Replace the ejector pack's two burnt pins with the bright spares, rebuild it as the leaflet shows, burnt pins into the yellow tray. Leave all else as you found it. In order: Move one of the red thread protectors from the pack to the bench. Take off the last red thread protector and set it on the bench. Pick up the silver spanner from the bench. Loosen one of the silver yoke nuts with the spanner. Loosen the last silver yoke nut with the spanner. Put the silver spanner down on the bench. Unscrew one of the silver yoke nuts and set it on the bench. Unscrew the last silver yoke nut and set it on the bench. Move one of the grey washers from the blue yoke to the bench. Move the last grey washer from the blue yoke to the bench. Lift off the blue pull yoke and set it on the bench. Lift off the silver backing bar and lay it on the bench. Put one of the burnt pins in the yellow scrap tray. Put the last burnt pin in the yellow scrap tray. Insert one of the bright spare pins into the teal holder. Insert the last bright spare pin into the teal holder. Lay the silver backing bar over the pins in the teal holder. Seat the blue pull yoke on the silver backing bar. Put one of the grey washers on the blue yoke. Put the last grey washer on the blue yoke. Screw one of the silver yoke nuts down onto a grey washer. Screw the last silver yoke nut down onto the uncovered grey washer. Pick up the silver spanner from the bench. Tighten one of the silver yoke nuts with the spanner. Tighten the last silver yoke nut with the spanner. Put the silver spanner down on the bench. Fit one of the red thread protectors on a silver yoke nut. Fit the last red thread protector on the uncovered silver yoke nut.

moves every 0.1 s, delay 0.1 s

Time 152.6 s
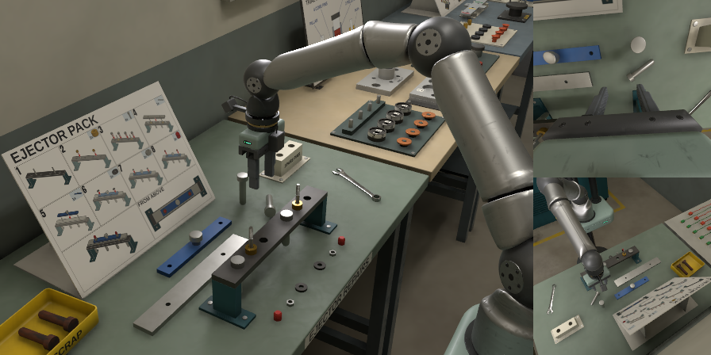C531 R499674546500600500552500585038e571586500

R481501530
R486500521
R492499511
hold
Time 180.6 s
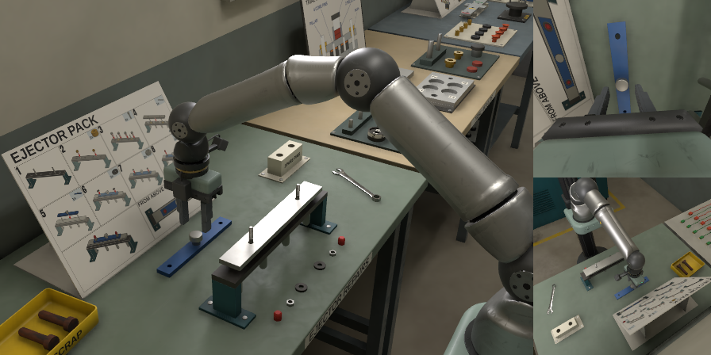C531 R467686517500600500586500448046e542591482

hold
R500500500
R500504500
R500510500
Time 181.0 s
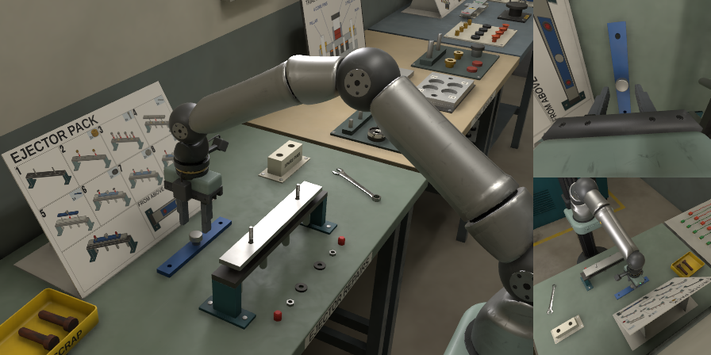C531 R467686517500600500586500448046e542591482

R500517500e498508506
R499522500
R500521500
R500515500
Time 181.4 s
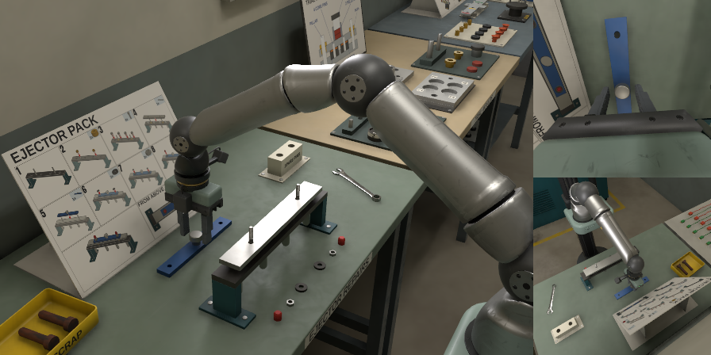C531 R467694517500600500586500448046e541595484

R500510500
R500507500
R500504500
hold
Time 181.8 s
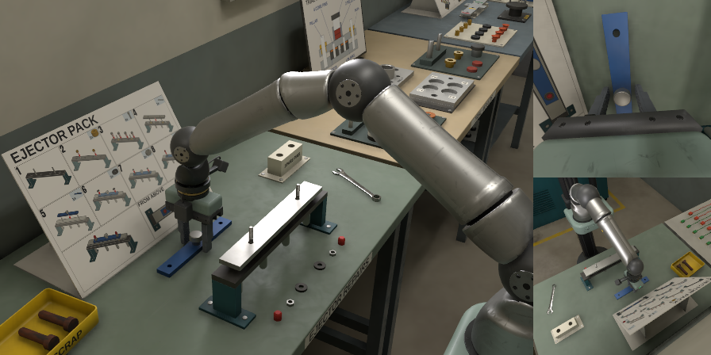C531 R467699517500600500586500448046e540597485

hold
R500500500500500500460
R500500500500500500460
R500500500500500500462
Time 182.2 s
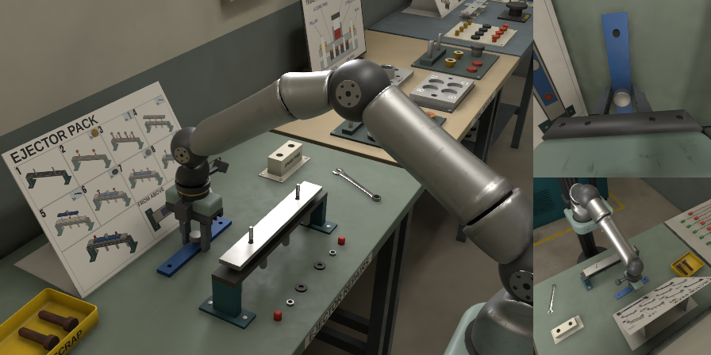C531 R467699517500600500586500448032e540597485

hold
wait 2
R500495500
R500489499
R504478498
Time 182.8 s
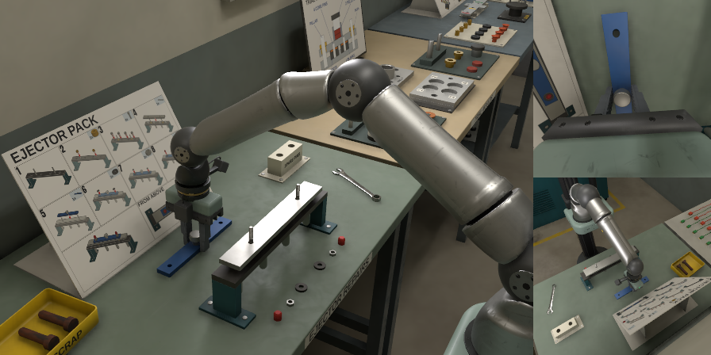C531 R467698517500600500586500448032e540597485

R510469497
R518462495
R525460492
R529462490
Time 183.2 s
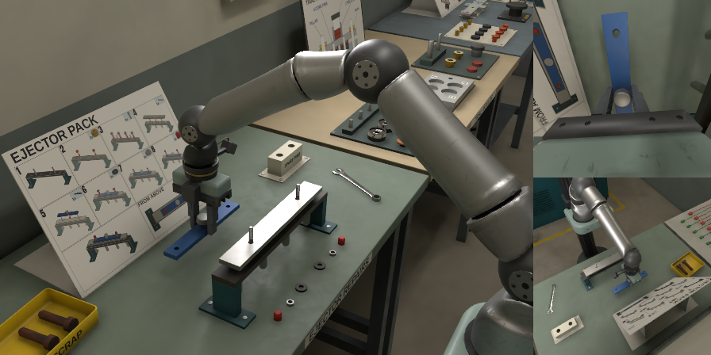C531 R473685515500600500586500448032e545588482

R532465489
R534467489e533469487
R535468488
R536470488
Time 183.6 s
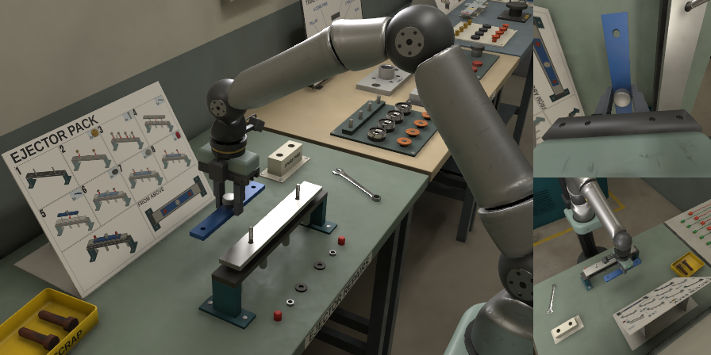C531 R487670510500600500586500448032e558573476

R536472488
R534477489
R530483490
R522491492
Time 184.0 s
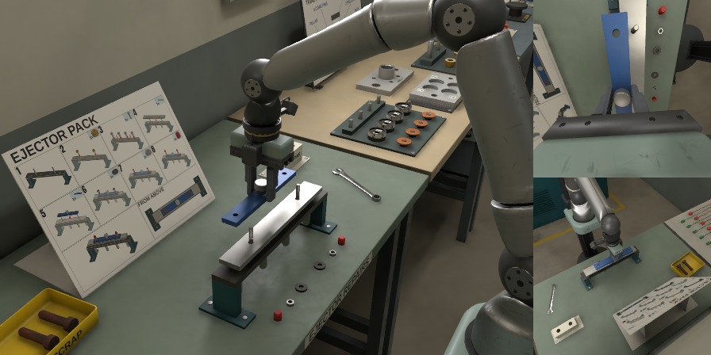C531 R502660505500600500586500448032e572562467

R515498495
R507503498
R502503500
R500502500
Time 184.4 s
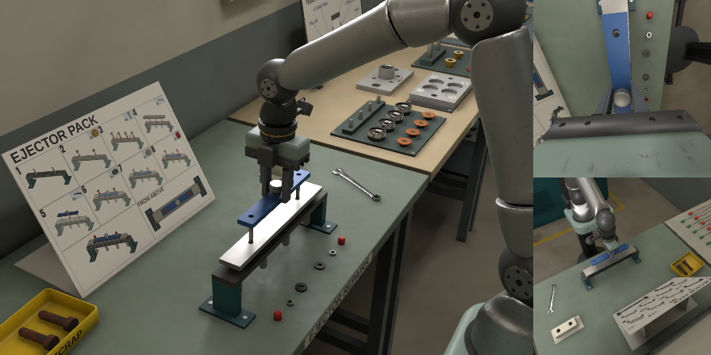C531 R508660503500600500586500448032e577559463

hold
R500499500
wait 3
R500501500
R500503500
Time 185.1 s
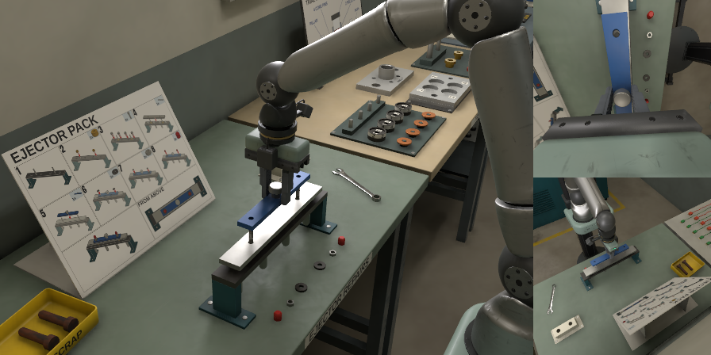C531 R507661503500600500586500448032e576559463

R500503500
R500502500
R500503499499500500500
R500504499499500499500
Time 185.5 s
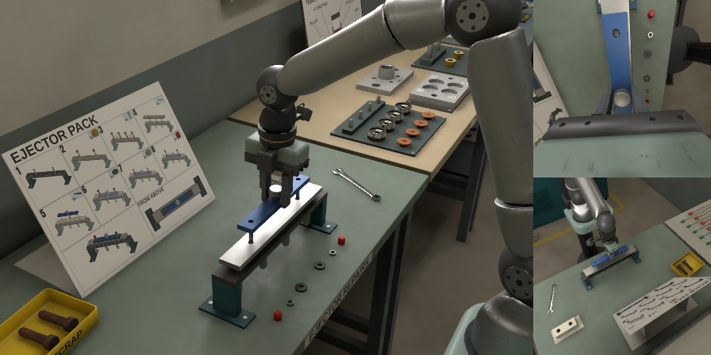C531 R507663504500600500586500448032e576559464

R500507500499500498500
R499510501499500498500
R500511501499500498500
R500510501
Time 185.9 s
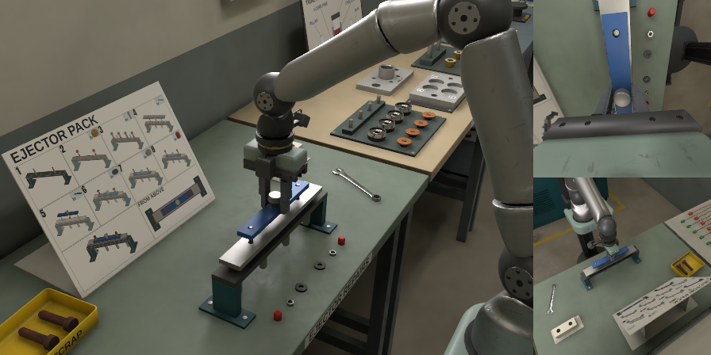C531 R507667503503600498586497448032e573561466

R500507500501500502500
R500504499502500504500
R500502499
R500501500
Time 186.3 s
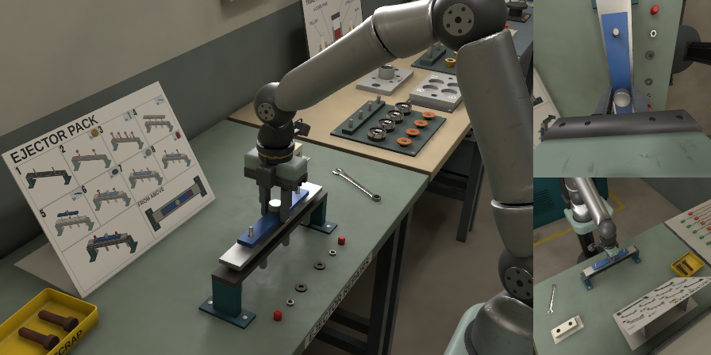C531 R507671503501600499586499448032e573562467

hold
hold
R501501500500500501514
hold
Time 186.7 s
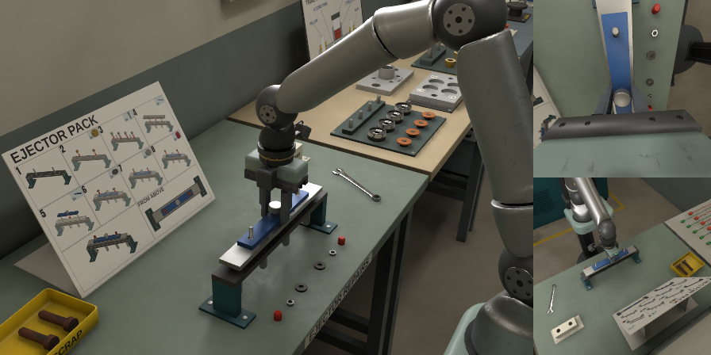C531 R507672503500600500586500448032e572562467

hold
hold
R500499500
R500494500
R500487500500499500500
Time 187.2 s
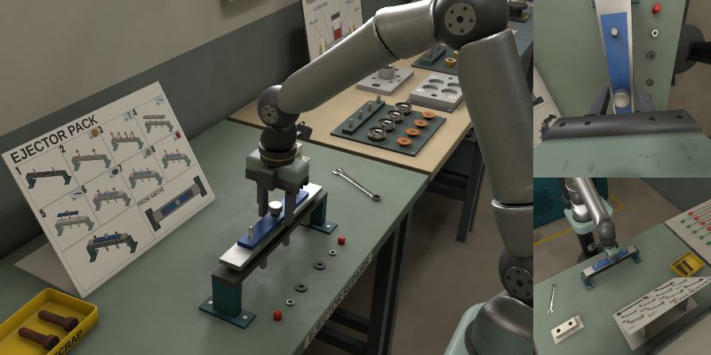C531 R508672503499600500586500448046e573562467

R502474499500491499500
R506465499500482499500
R511471499500473500500
R515483499500465500492e519493495
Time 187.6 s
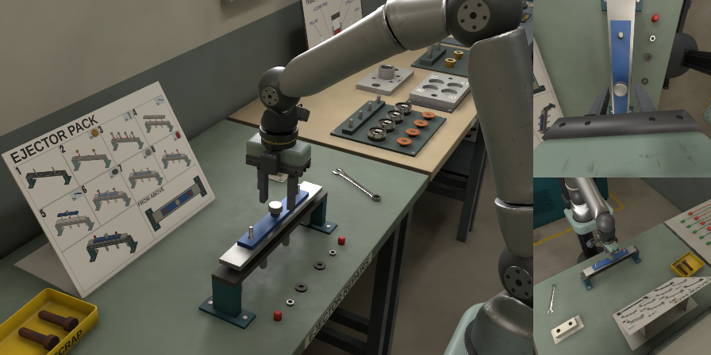C531 R509661503500600500592500461046e577559463

R519498499499461500500
R522509499499461500500
R523520498500461500500
R523527498500461500500
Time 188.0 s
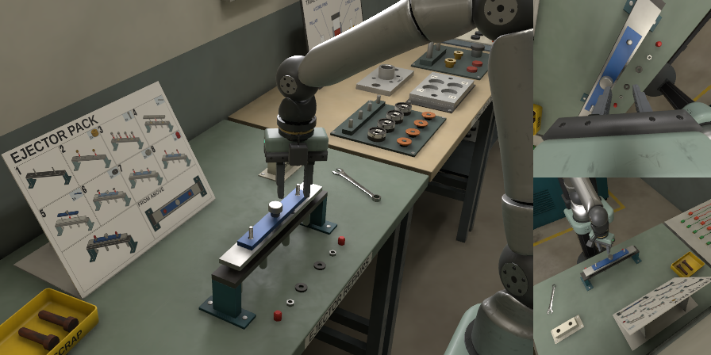C531 R517659503500600500599500516038e584556461

R522533498500461500500
R521538499500462500500
R517542498500466499500
R513544499500472500500
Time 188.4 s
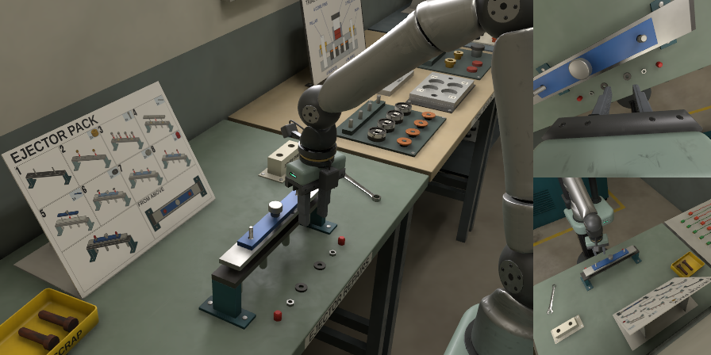C531 R527673502500600500573501569038e586557465

R507538499500484500500e493513525
R503528499
R500516499
R500505500
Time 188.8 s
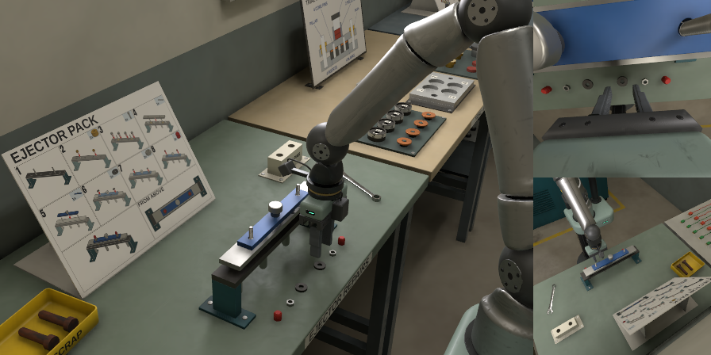C531 R530690501500600499552500586038e583562476

hold
hold
R500508501
R500516501
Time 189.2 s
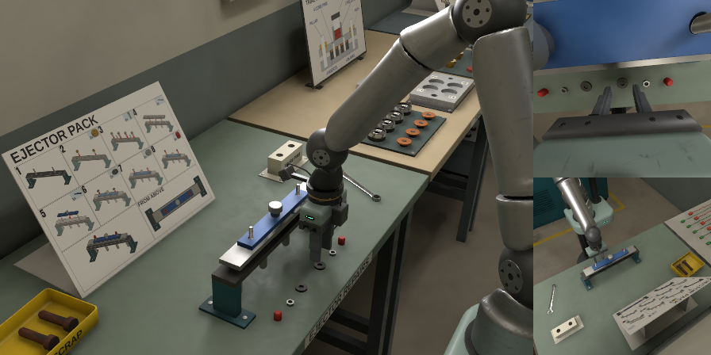C531 R530691501500600500552500585038e582563476

R500517500
R500512499
R500508500
R500505500
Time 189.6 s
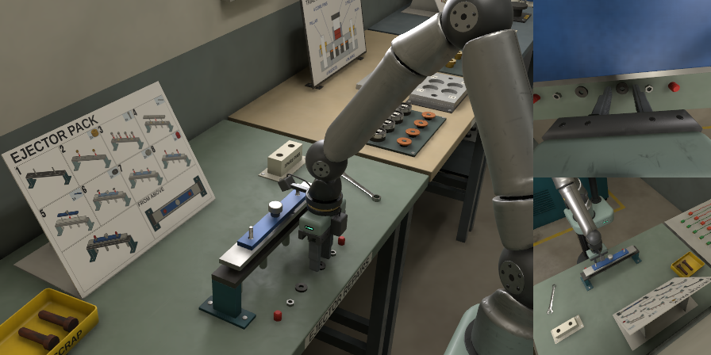C531 R530697501500600499552500585038e579566480

R500503500
R500501500
hold
R500500500500500500462
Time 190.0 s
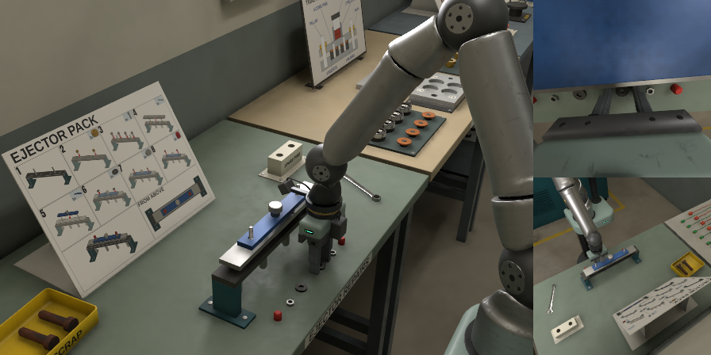C531 R530699502500600500552500585038e578567481

hold
hold
hold
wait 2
R500496500
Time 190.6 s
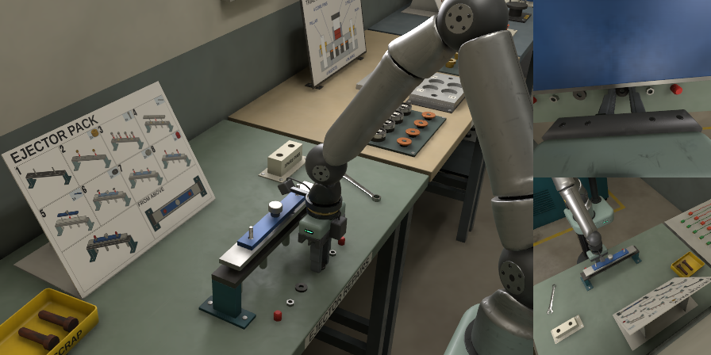C531 R530699502500600500552500585023e578567481

R500490500
R500481500
R499472502
R496464508
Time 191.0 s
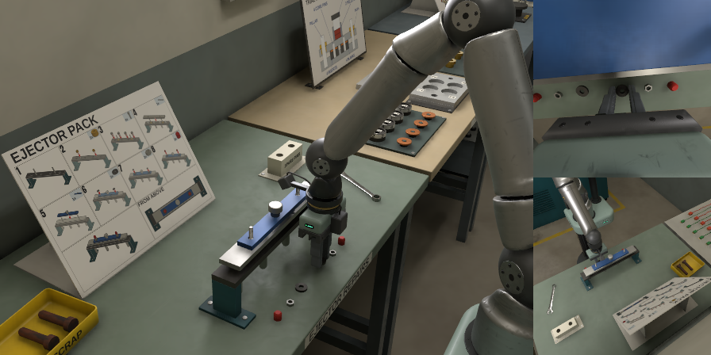C531 R530694502500600500552500585023e581564478

R492460513
R490458517
R489457520
R488457522
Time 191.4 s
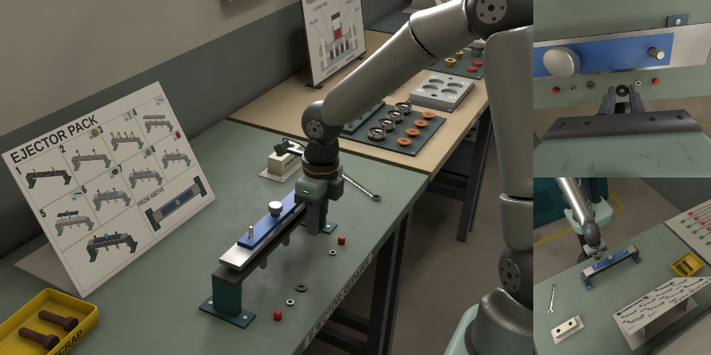C531 R527677507500600500552500585023e586560471

R488458523e505499500
R488462523e503501504
R489468522e500503506
R490480517
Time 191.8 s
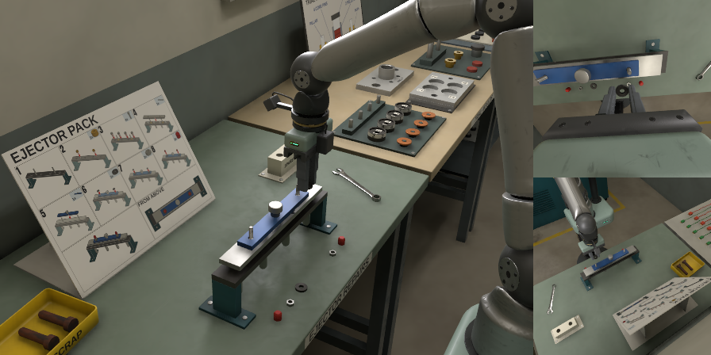C531 R522658517500600500552500585023e588559471

R493492512
R496500507
R499504502
R500504500
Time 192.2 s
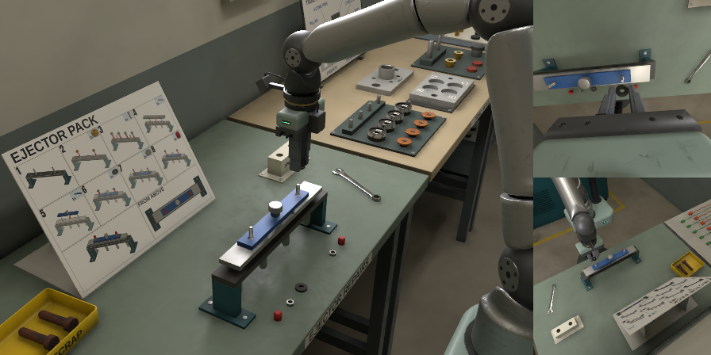C531 R519653522500600499552500585023e587561474

hold
R500501500
hold
hold
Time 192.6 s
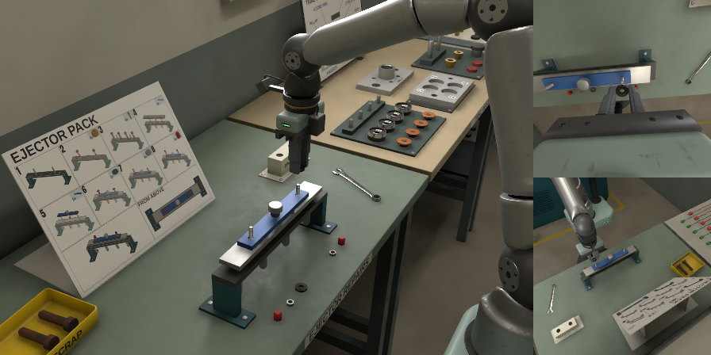C531 R519655522500600500552500585023e587561474

hold
R500507500
R500514501
R500516501
R500515500
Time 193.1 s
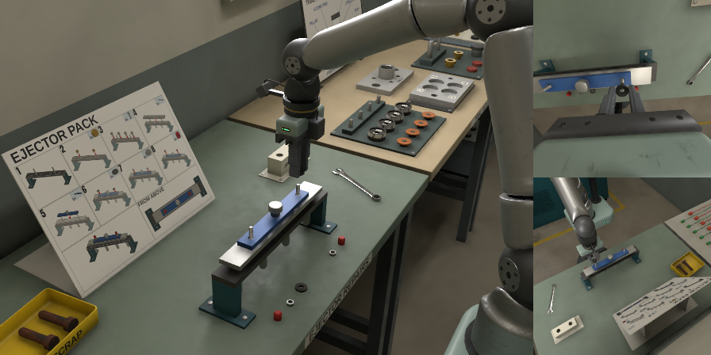C531 R519658523500600500552500585023e586562475

R500512499
R500508500
R500506500
R500507500
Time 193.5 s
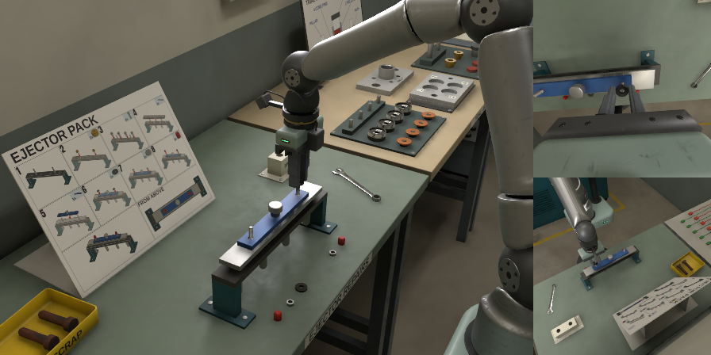C531 R519663522500600500552500585023e585563477

R500509500
R500510500
R500509500
R500508500
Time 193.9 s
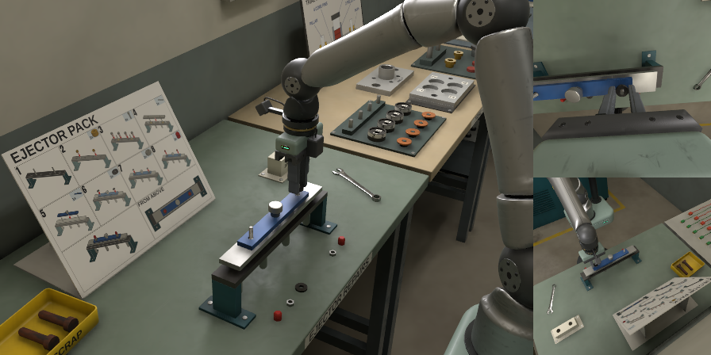C531 R519667522500600500552500585023e584564479

R500506500
R500503500
hold
hold
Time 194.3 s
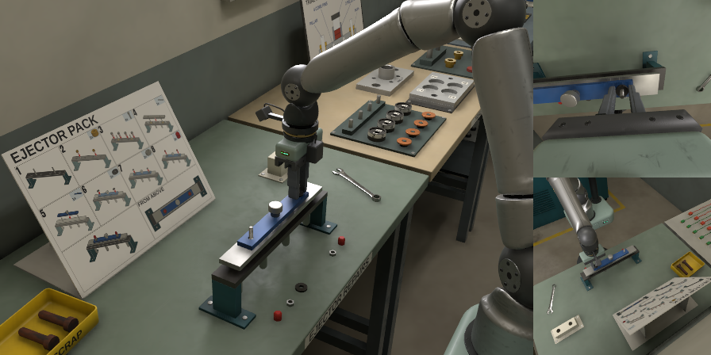C531 R519669522500600500552500585023e584565480

R500500500500500500515
hold
hold
hold
R500498500
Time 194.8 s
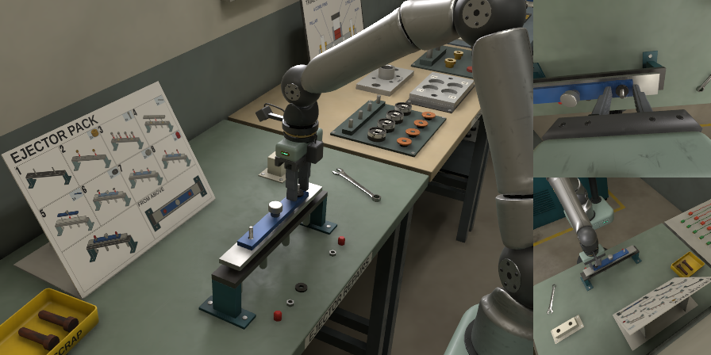C531 R519669522500600500552500585038e584565480

R500493500
R500488500
R500484500
R500480498
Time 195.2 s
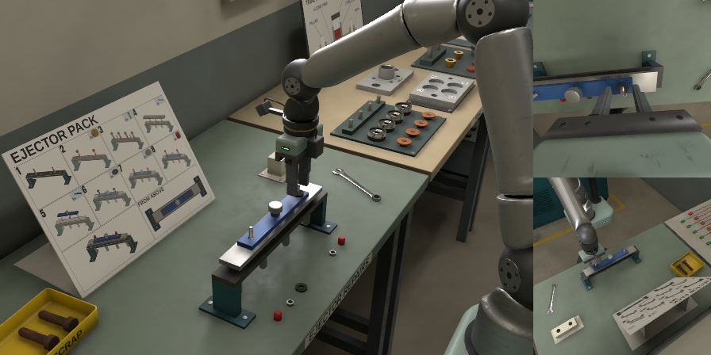C531 R519665522500600500552500585038e584564478

R500476494
R501480487
R501491478
R501505469
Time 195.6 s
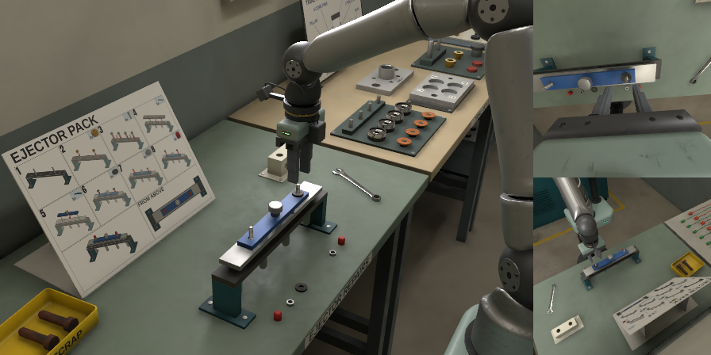C531 R519657518500600500552500585038e586560473

R501516463
R501524462
R501529464e497499496
R501532466e495501501
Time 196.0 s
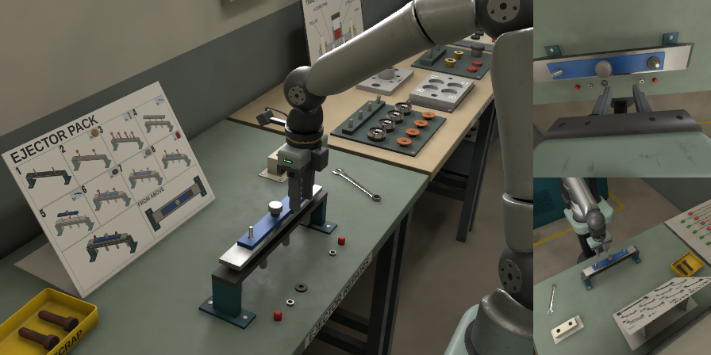C531 R519665502500600500552500585038e586557466

R501535468
R501537471
R501537476
R500533481
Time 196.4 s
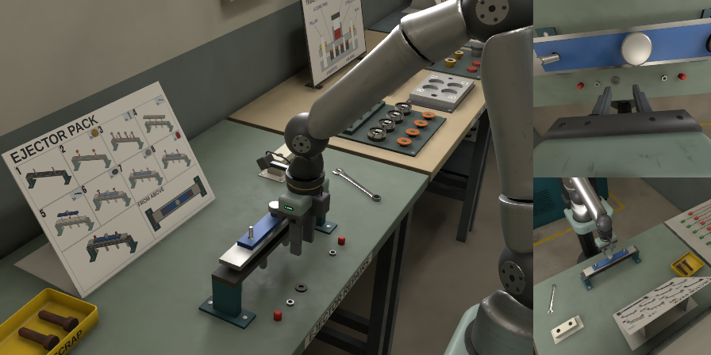C531 R520681489500600500552500585038e582559467

R500527489
R500518495
hold
R500501499
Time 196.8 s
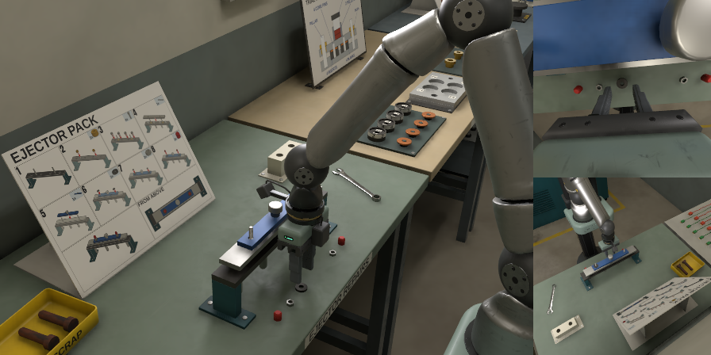C531 R520691484500600500552500585038e576562471

hold
hold
R500508501
R500516500
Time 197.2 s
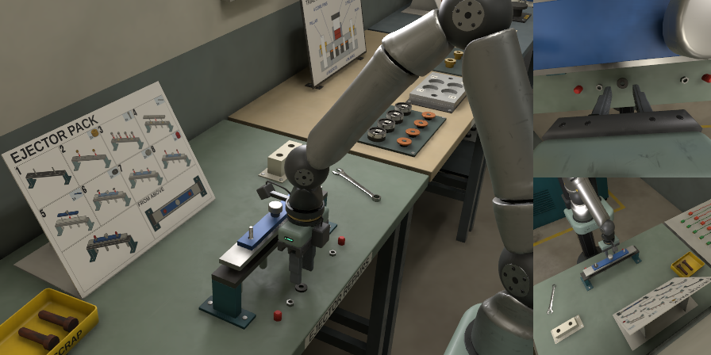C531 R520691484500600500552500585038e576562471

R500517500
R500512500
R500508500
R500506500
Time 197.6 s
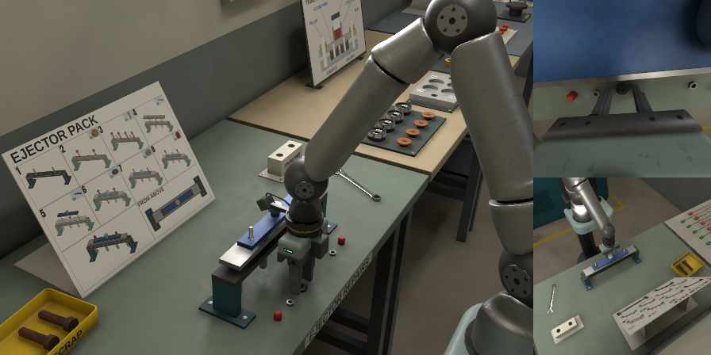C531 R520698484500600500552500585038e572565474

hold
hold
R500500500500499500462
hold
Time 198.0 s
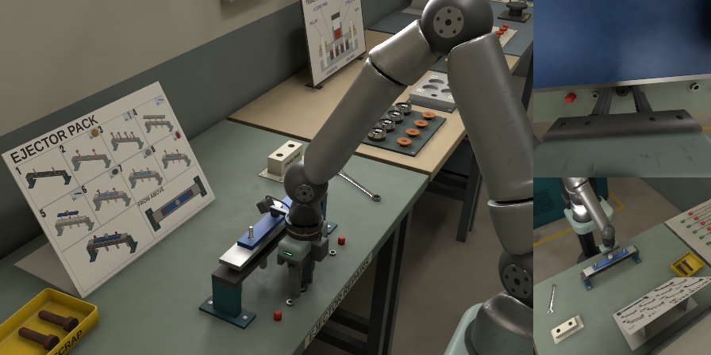C531 R520699484500600500552500585038e571566475

hold
hold
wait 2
R500496500
R500490500
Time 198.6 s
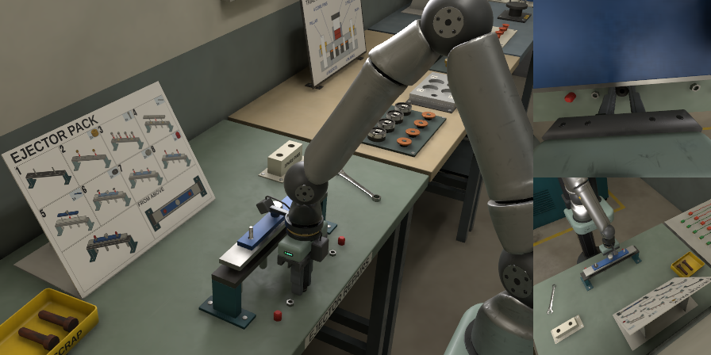C531 R520699484500600500551500586023e571566475

R500481500
R498472500
R491464500
R484460500
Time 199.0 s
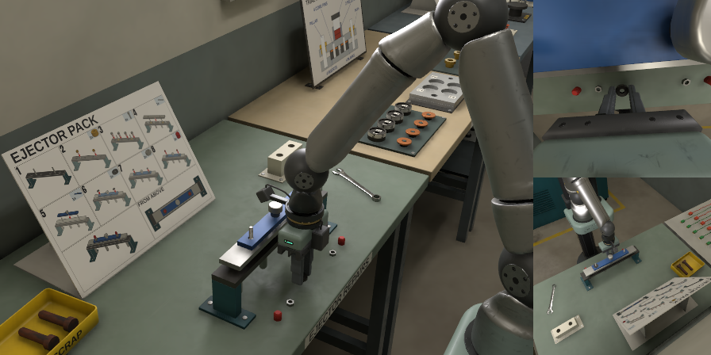C531 R520691484500600500551500586023e575562471

R479458499e511492488
R477457500e508494490
R475457500500501500500e503496491
R473459499
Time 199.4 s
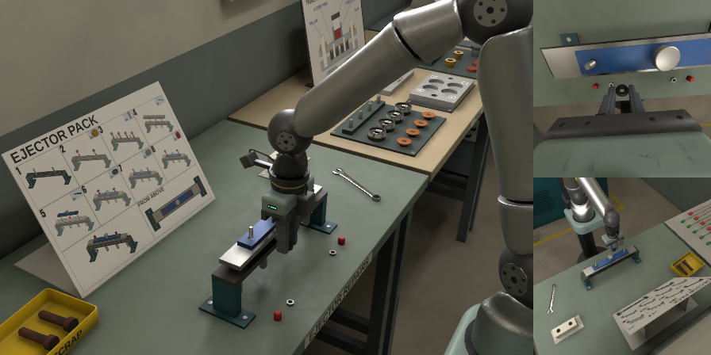C531 R511672485500600500552500586023e580558465

R474462500
R475467500
R480480500
R485492500
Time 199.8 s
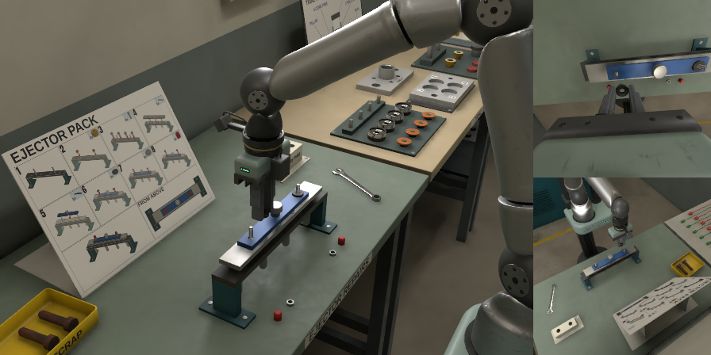C531 R500655484500600500552500585023e579558463

R493500500
R498504500
R500504500
R500503501
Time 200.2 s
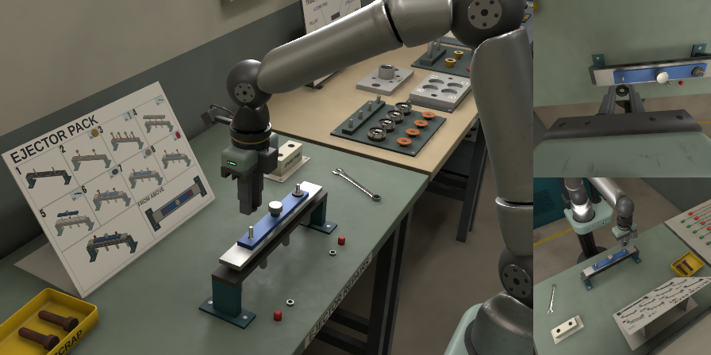C531 R496654484500600500552500585023e576559464

hold
hold
hold
R500507500
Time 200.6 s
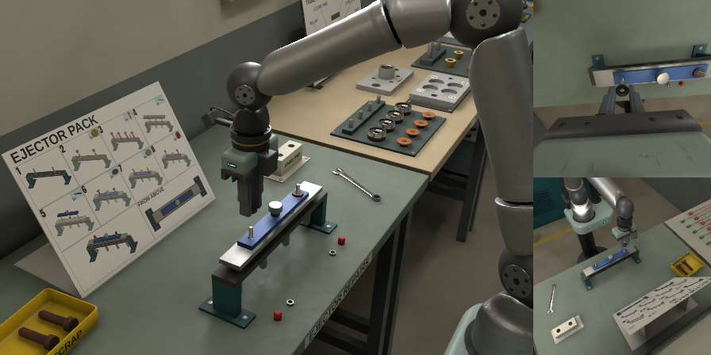C531 R496655484500600500552500585023e576559464

R500514500
R500516500
R501515499
R500512499
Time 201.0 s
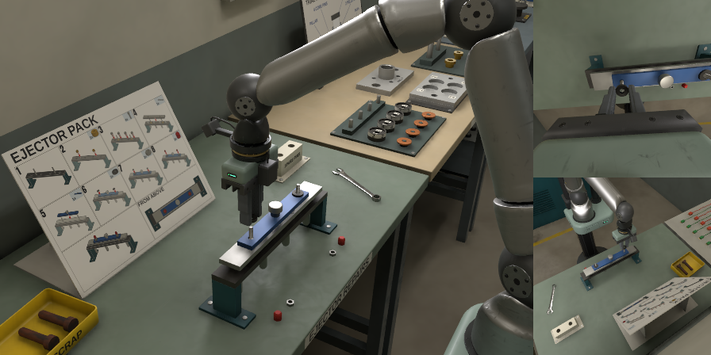C531 R496660484500600500552500585023e575560466

R499508500
R500506500
R500507500
R500509500
